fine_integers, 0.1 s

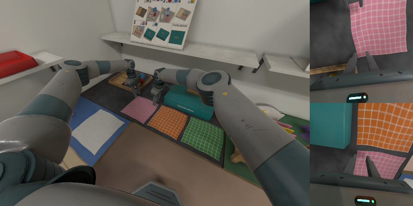R 691 201 795, 3 13 -99, -98 21 0, 37. L 731 379 797, -3 -14 -99, -98 22 0, 35. Base. Head 18 45. Camera 134 28 1375, 67 22 -71, 31 -95 0
69139,20054,79481,-19072,23602,1313,3698,73055,37881,79672,18933,-23589,1359,3509,0,0,0,3127,7854

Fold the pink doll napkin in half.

69145,20032,79134,-19069,23598,1308,3698,73120,37849,79311,18946,-23580,1360,3509,12,-2,2,3138,7852
